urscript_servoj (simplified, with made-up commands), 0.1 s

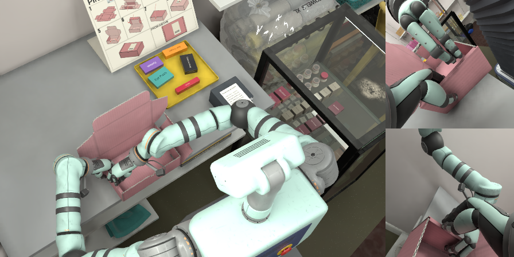R joints 72 11 -74 84 77 -41 13, 381 220 944, 1 26 -97, 11 96 26, 0, tips 12 34 104, 18 42 105, 4 41 105. L joints 27 45 -19 93 113 -95 -32, 444 234 886, 0 -5 -100, -11 99 -5, 4, tips 14 -35 103, 18 -51 104, 4 -52 105. Torso joints 300. Base. Camera -184 380 2340, 39 -30 -87, -50 -86 7
right: servoj([1.2620, 0.1949, -1.2935, 1.4696, 1.3382, -0.7192, 0.2353])
right: rq_move(255)
right: set_thumb([0.012, 0.034, 0.104])
right: set_index([0.018, 0.042, 0.105])
right: set_middle([0.004, 0.041, 0.105])
left: servoj([0.4651, 0.7795, -0.3239, 1.6283, 1.9663, -1.6573, -0.5533])
left: rq_move(242)
left: set_thumb([0.014, -0.035, 0.103])
left: set_index([0.018, -0.051, 0.104])
left: set_middle([0.004, -0.052, 0.105])
set_torso([0.300])
set_base([0.000, 0.000, 0.0000])

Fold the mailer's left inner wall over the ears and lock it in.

right: servoj([1.2960, 0.2803, -1.2629, 1.5648, 1.4014, -0.7544, 0.2470])
right: rq_move(77)
right: set_thumb([0.013, -0.003, 0.105])
right: set_index([0.020, 0.078, 0.107])
right: set_middle([0.004, 0.080, 0.106])
left: servoj([0.4631, 0.7778, -0.3237, 1.6294, 1.9624, -1.6549, -0.5541])
left: rq_move(255)
left: set_thumb([0.016, -0.052, 0.096])
left: set_index([0.017, -0.041, 0.101])
left: set_middle([0.004, -0.043, 0.101])
